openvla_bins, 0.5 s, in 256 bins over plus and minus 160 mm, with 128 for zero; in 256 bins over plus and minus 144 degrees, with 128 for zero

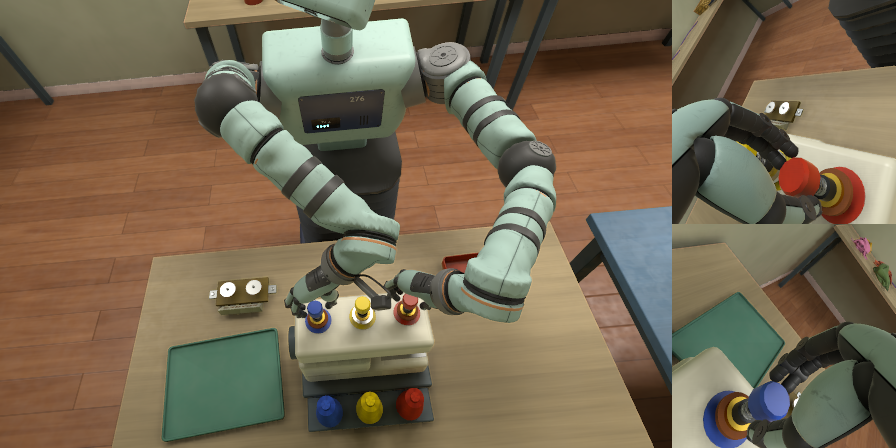R -36 146 671, 5 55 83, -98 19 -6, 33, tips 12 16 104, 20 62 105, 6 62 105. L 131 132 669, 5 55 84, 87 38 -30, 34, tips 13 -16 104, 20 -63 106, 5 -62 105. Base. Camera 903, -6 -55 -83

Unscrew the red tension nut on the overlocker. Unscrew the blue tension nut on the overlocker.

128 128 128 128 128 128 67 128 135 128 129 125 128 127 125 128 128 128 128 128 128 128 61 127 123 128 128 133 129 128 136 128 128 128 128
